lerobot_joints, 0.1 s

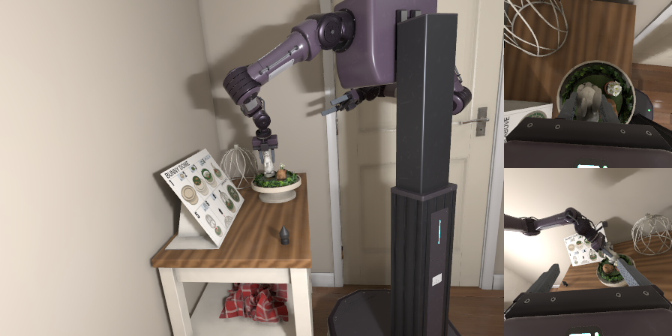R joints -17 22 -3 132 -69 -2 -128, 319 13 380, 17 96 -23, 88 -26 -40, 110. L joints 15 64 -38 107 -55 -26 -109, 441 277 175, 29 -19 -94, -55 -83 0, 40. Torso joints 931. Base. Camera -665 811 448, 90 -37 -24, -40 -91 -12
{"right_j1.pos": -17.4, "right_j2.pos": 22.3, "right_j3.pos": -3.0, "right_j4.pos": 132.1, "right_j5.pos": -69.5, "right_j6.pos": -2.2, "right_j7.pos": -128.0, "right_grip.pos": 100, "left_j1.pos": 14.7, "left_j2.pos": 64.0, "left_j3.pos": -37.6, "left_j4.pos": 106.7, "left_j5.pos": -54.7, "left_j6.pos": -25.6, "left_j7.pos": -109.1, "left_grip.pos": 36, "t1.pos": 931.1, "forward.pos": 0.0, "left.pos": 0.0, "turn_left.pos": 0.0}

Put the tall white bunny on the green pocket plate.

{"right_j1.pos": -17.5, "right_j2.pos": 22.3, "right_j3.pos": -3.0, "right_j4.pos": 132.1, "right_j5.pos": -69.5, "right_j6.pos": -2.2, "right_j7.pos": -128.1, "right_grip.pos": 100, "left_j1.pos": 14.5, "left_j2.pos": 63.6, "left_j3.pos": -37.9, "left_j4.pos": 106.0, "left_j5.pos": -54.1, "left_j6.pos": -25.7, "left_j7.pos": -109.9, "left_grip.pos": 1, "t1.pos": 931.2, "forward.pos": 0.1, "left.pos": -0.1, "turn_left.pos": 0.0}
